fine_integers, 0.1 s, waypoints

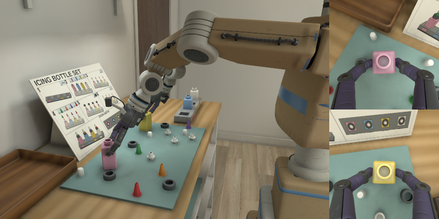R 604 -115 73, 54 -10 -84, -18 -98 1, 38, tips 0 -28 146, 0 26 146. L 598 198 73, 48 27 -84, 48 -88 0, 38, tips 0 27 146, 0 -27 147. Base. Camera 221 835 425, 29 -91 -30, -95 -30 0
60402,-11529,7275,29465,-2606,8758,3758,0,-2772,14577,0,2646,14644,59785,19774,7275,-27882,-7188,-8345,3752,0,2710,14604,0,-2701,14658,0,0,0

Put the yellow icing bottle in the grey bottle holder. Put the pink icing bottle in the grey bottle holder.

60392,-11499,7318,29531,-2568,8784,2150,0,-873,13957,0,37,13731,59779,19778,7294,-27968,-7075,-8251,2149,0,859,13976,0,50,13623,0,66,10
